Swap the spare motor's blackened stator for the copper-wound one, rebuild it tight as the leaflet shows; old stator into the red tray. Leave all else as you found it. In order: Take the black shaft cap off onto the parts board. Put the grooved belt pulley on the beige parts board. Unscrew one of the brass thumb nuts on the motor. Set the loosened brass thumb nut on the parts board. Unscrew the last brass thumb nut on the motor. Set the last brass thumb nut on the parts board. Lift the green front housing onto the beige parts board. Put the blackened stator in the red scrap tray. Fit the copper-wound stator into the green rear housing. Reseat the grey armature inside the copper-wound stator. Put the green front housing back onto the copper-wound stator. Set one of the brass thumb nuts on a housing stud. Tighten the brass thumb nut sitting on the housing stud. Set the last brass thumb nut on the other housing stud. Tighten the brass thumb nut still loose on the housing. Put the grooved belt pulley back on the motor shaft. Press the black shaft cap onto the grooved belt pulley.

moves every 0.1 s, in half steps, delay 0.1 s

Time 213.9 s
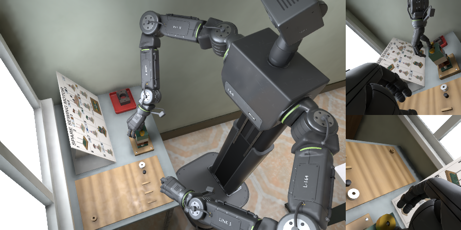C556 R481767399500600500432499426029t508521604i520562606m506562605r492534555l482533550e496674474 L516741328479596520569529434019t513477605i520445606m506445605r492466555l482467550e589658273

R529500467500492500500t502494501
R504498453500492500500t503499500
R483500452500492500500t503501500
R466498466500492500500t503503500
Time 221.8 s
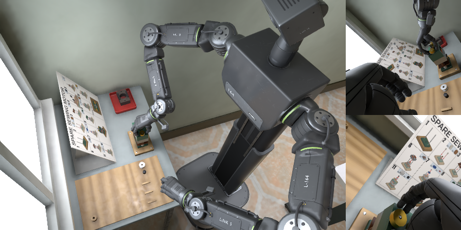C556 R486768400500600500402500481033t512517604i520562605m506562605r492534554l482533549e496684468 L516741328479596520569529434019t513477605i520445606m506445605r492466555l482467550e588658273

R501500501500408500500
R501498501500388500500
R503498503500378500500e500446531
R503498503499376499500
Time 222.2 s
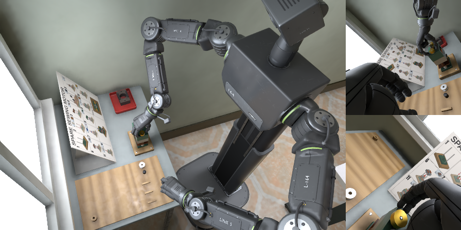C556 R486768400500600501423500437033t513517604i520562605m506562605r492534555l482533550e497677474 L516741328479596520569529434019t513477605i520445606m506445605r492466555l482467550e588658273

R501496501497398500500t500505500i500494500m500495500
R500496500497438500500t500510500i500490500
Rt500504500i500495500m500495500
Rt500503500i500495500m500494500
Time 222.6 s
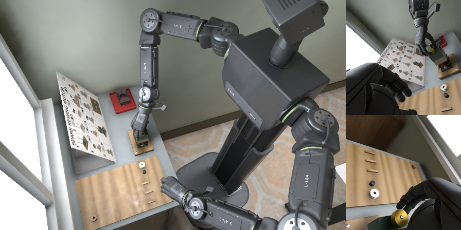C556 R486768400500600500465500406022t513523604i520556606m506558605r492534555l482533550e496671474 L516741328479596520569529434019t513477605i520445606m506445605r492466555l482467550e588658273

Rt500499500i500498500m500497500
Rt501510497i499493498m500495498r500500499l500500499
Rt502520493i499489496m499491495r500500497l500500498
Rt503526490i498486495m499488494l501500498
Ri498486495l501501498
Rt503526490i497485495m500487495r500500498l501501498
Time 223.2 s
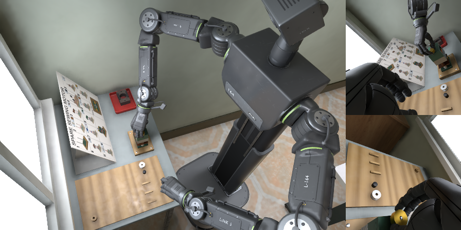C556 R486768400500600500466500406016t513525604i520554605m505555605r492534553l482533548e495671474 L516741328479596520569529434019t513477605i520445606m506445605r492466555l482467550e588658273

R503498500500522500500t503526489r500500498
R503498500500558500500t503527488i497484494m500486494r500500498l500500498e513528510
R501498501500592500500r500500498l500500498
R501498501500612500500t505528488r500500498
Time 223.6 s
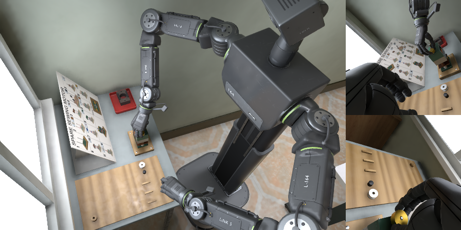C556 R486768399500600500450500413016t511526604i520553605m505555605r492534551l482534546e496672475 L516741328479596520569529434019t513477605i520445606m506445605r492466555l482467550e588658273

R500498503499618501500t508530486i497483494m499484493r500500498l500500498e501552470
R501498501499620501500t509528488i498484494m499486494r500501498
R503498503500600503500t511526489i498485494m499487494
R503498503501564501500t514524490i498487495m499488495l500501499
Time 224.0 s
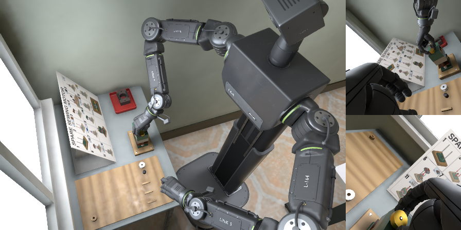C556 R485768399500600499405500468013t503527603i521551605m506554605r492535548l482534544e497683470 L516741327479596520569529434019t513477605i520445606m506445605r492466555l482467550e588658273

R504498504t517520492i497490496m498491496r500501499
Rt518517494i497492497m498492497
Rt518514496i497492497
R503498500500502500500i497490497m500494498r499501499
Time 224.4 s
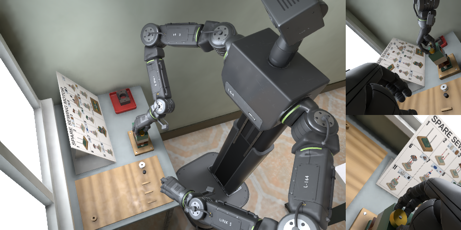C556 R486768400499600500402499480013t506528603i521554605m505553604r492535547l482535543e497685469 L516741328479596520569529434019t513477605i520445606m506445605r492466555l482467550e589658273

Rt516516494i497488496
Ri496486495m500494498
Rt512513496i497489497m500495498
Rt504504499i499496499m500498499
Rt500499500i500501500m500501500
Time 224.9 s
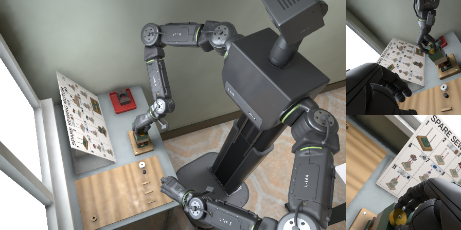C556 R486768400500600500402500481014t507527603i521554605m505553604r491536547l482535543e497685468 L516741328479596520569529434019t513477605i520445606m506445605r492466555l482467550e588658273

Rt500498500i500502500m500501500
Rt501498500i500502500m500502500
Rt502498500i500502500m500502500
R503498500t503494501i500505500m500506500r500500501l500500501
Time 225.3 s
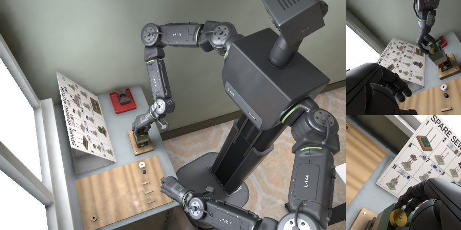C556 R486768400500600500402500481019t506524603i522557606m505555605r491536547l482535543e497685468 L516741328479596520569529434019t513477605i520445606m506445605r492466555l482467550e588658273

Rt505491501i499506500m500509500r501498503
Rt505493501i498504500m501508500r501498505l500498504
Rm501503501r500499503l500499503
Rm500499501r500500502l501499505
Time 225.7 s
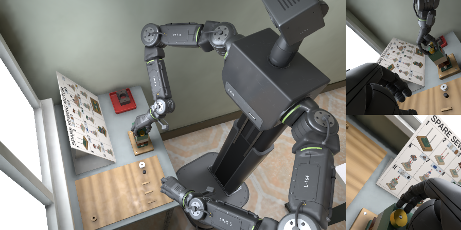C556 R486768400500600500402500481034t511517604i521562606m505564605r492534550l481534545e497685468 L516741328479596520569529434019t513477605i520445606m506445605r492466555l482467550e588658273

Rt501500500r500500502
Rm500499500l501499502
Rr500500502l500500501
Rr500500502l500500501
Rl500500501
Rr500500502
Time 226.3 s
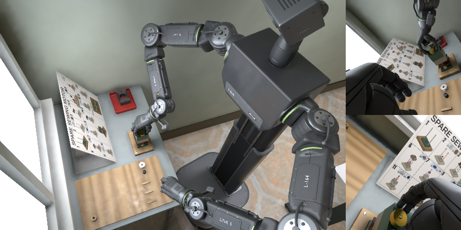C556 R486768400500600500402500481033t512516604i520562606m505562605r492534554l482533550e497685468 L516741328479596520569529434019t513477605i520445606m506445605r492466555l482467550e588658273

R501490501
R501476501
R501460499
R501444496e493474507
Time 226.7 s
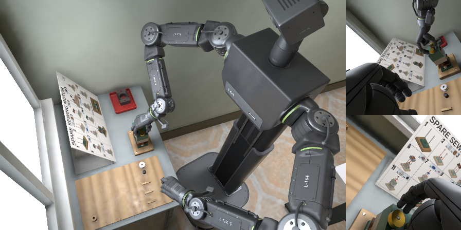C556 R486765400500600500402499481033t512516604i520562606m505562605r492534555l482533550e497683469 L516741328479596520569529434019t513477605i520445606m506445605r492466555l482467550e588658273

R501442484500498500500t500498501i500502500m500502500
R498450470
R495472451500494500500t500498500m500502500
R494494429500492500500
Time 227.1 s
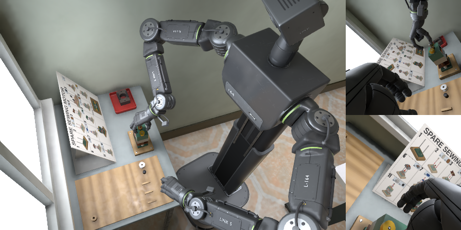C556 R485757396500600500402500480037t512514605i520564606m505564605r492534555l482533550e495681468 L516741328479596520569529434019t513477605i520445606m506445605r492466555l482467550e588658273

R495520419500488500500
R498546419500488500500e485536421
R505572429500486500500e494544421
R509594442500486500500e504552428
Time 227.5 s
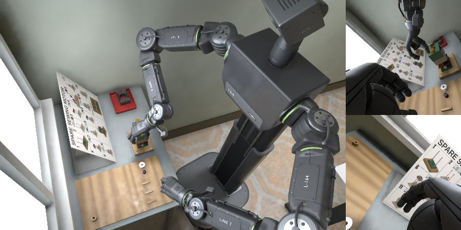C556 R484761384500600500403500474038t512514604i520564606m505565605r492534555l482533550e493684459 L516741328479596520569529434019t513477605i520445606m506445605r492466555l482467550e588658273

R514608455499486501500e515560433
R517616463499488501500e522564438
R515612473499490501500e526560445
R513602482500492500500e526554453
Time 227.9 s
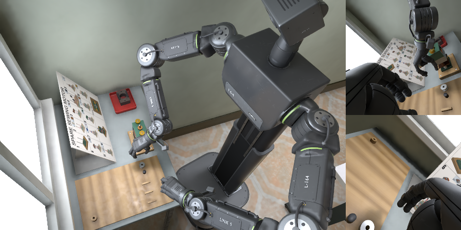C556 R485779376500600500405500467038t512514604i520564606m505565605r492534555l482533550e494693448 L516741328479596520569529434019t513477605i520445606m506445605r492466555l482467550e589658273

R508584489e525544463
R506564494e521534473
R504542499
R501522501
